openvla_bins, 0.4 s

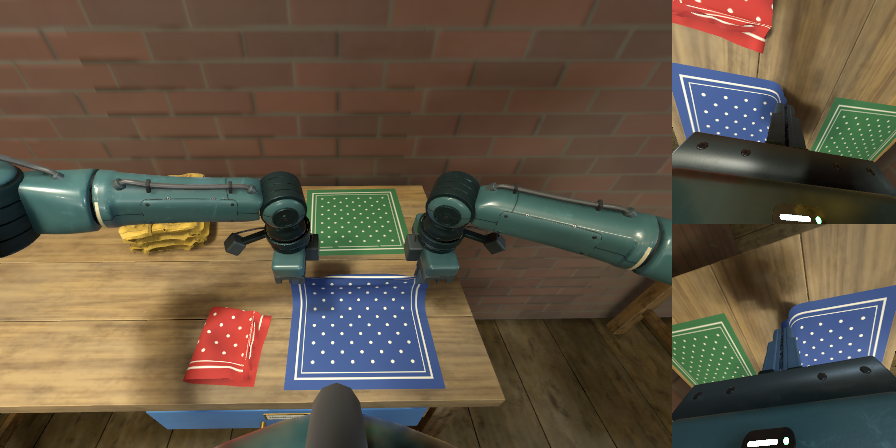R 162 99 575, 1 64 77, 1 77 -64, 2. L -72 99 575, 1 63 77, -1 -77 63, 2. Base. Head 0 42. Camera 1362, 0 -74 -67

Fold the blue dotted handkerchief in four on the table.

128 128 98 138 128 128 0 128 129 97 138 127 129 0 128 128 128 128 128
